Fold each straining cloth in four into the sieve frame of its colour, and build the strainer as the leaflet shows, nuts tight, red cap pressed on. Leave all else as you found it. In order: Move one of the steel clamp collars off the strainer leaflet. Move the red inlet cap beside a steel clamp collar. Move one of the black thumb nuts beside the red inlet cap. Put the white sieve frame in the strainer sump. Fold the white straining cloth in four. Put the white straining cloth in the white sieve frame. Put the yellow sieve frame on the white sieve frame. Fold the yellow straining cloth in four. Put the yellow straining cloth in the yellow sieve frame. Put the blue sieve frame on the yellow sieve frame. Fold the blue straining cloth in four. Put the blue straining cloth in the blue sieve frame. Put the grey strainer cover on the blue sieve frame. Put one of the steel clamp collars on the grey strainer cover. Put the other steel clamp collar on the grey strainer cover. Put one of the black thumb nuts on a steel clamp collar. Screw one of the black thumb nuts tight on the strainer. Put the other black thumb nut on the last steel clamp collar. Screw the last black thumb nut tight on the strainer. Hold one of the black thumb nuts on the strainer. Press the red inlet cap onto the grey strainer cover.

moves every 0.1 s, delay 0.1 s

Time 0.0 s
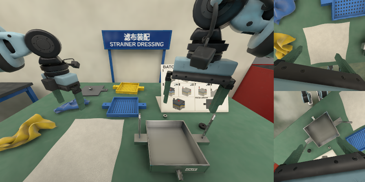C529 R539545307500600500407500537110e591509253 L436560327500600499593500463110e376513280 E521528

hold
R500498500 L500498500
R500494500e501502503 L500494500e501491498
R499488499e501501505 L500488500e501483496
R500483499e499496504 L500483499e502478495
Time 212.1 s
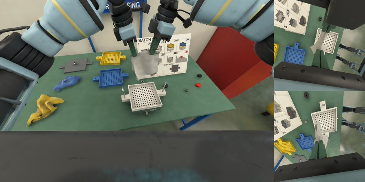C555 R518566348476597495519500402002e589528302 L499567345524597505518500402002e424543307 E500554

hold
hold
hold
hold
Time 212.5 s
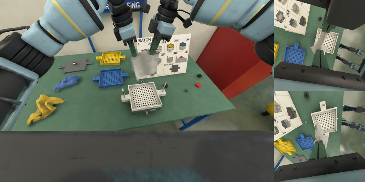C555 R519566348476597495519500402002e590528302 L499567345524597505518500402002e424543307 E500554

hold
hold
hold
hold
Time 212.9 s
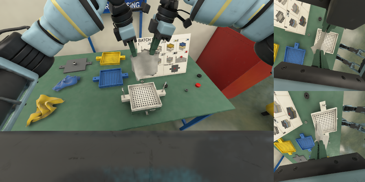C555 R519566348476597495519500402002e590528302 L499567345524597505518500402002e424543307 E500554

hold
hold
hold
hold
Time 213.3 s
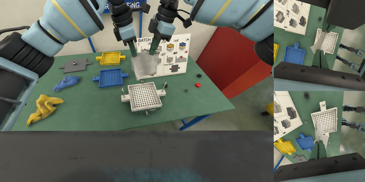C555 R518566348476597495519500402002e590528302 L499567345524597505518500402002e424543307 E500554

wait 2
R499501503 L499502503
R498503506 L498503506
R497506510 L497506510
R496508514 L497507514
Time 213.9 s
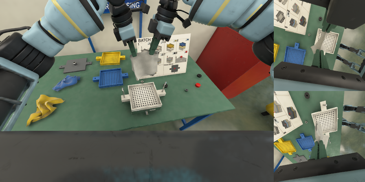C555 R518567350476597495519499402002e587529303 L499567347524597504518500402002e425543307 E500554

R496509517 L496509517
R495509518 L495510519
R495510519 L494511519500499500500
R495511520501499500500 L494510519
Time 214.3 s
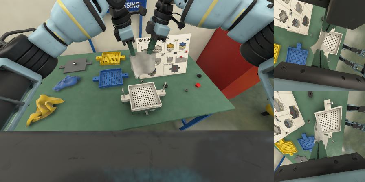C555 R516570356476597495519499402002e582530305 L497571353524597504518500402002e426544307 E500554

R495510520 L495510519
R495510519 L496511519
R495512517 L496513517
R496514514 L496514514
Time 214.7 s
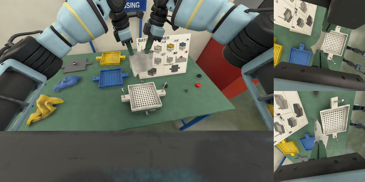C555 R514576366476597495520500402002e571534307 L495576363524597504519499402002e430546308 E500554

R497517511 L497517510
R498519508500500500500 L498519507
R499521505 L499521505
R499521503 L499521504
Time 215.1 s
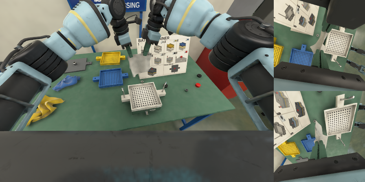C555 R513582370476597495520500402002e567537308 L494583366524597504519500402002e431548308 E500554

R500523503 L499522503
R500522503 L500523503
R500522503 L500522503e498508498
R500522502 L500522502
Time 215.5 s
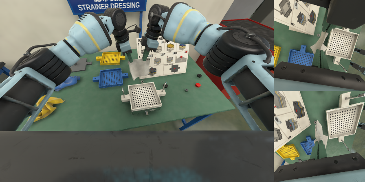C555 R513593371476597495520500402002e566543308 L494594368524597504519500402002e431554307 E500554

R500521500 L499520500
R500518498 L500518497501500500500
R501514493501500500500 L501514492
R502510487 L503510487501499500500
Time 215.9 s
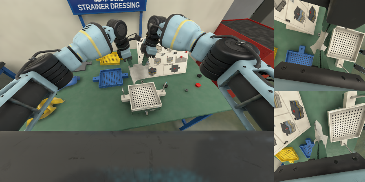C555 R513602371476597495520500402002e568547308 L493602367524597505519501402002e429558307 E500554

R504507482501500500500 L504507482501500500500
R504505480501500501500 L504505480501500500500
R504504478502500501500 L504504479501500501500
R504504478 L504504479502500501500
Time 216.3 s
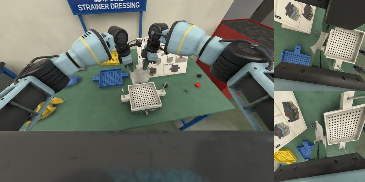C555 R514605363475597497520502402002e580548307 L495605360524597507520503402002e423562305 E500554

R504505478501500500500 L504504479502500500500
R504505479502500500500 L503506479502500500500
R504507480503500501500 L503507480503500500500e489503497
R504508481504500501500 L504508481504501501500
